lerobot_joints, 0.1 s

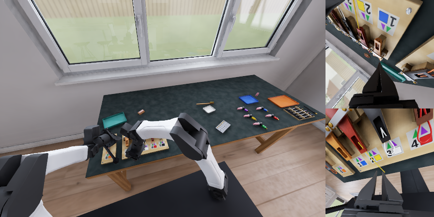R joints 46 33 89 48 72 -96, 367 28 52, -11 32 -94, -61 -77 -19, 14. L joints 14 18 128 -17 75 42, 478 119 74, 67 -43 -60, -8 76 -64, 0. Camera 32 -25 710, 69 -22 -69, -30 -95 0
{"right_j1.pos": 45.6, "right_j2.pos": 33.5, "right_j3.pos": 89.4, "right_j4.pos": 47.7, "right_j5.pos": 72.3, "right_j6.pos": -96.0, "right_grip.pos": 19, "left_j1.pos": 14.3, "left_j2.pos": 17.8, "left_j3.pos": 127.7, "left_j4.pos": -17.1, "left_j5.pos": 75.2, "left_j6.pos": 41.7, "left_grip.pos": 0}

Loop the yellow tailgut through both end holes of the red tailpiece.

{"right_j1.pos": 46.5, "right_j2.pos": 35.0, "right_j3.pos": 87.4, "right_j4.pos": 51.8, "right_j5.pos": 74.7, "right_j6.pos": -106.7, "right_grip.pos": 19, "left_j1.pos": 14.3, "left_j2.pos": 17.8, "left_j3.pos": 127.7, "left_j4.pos": -17.1, "left_j5.pos": 75.2, "left_j6.pos": 41.7, "left_grip.pos": 0}
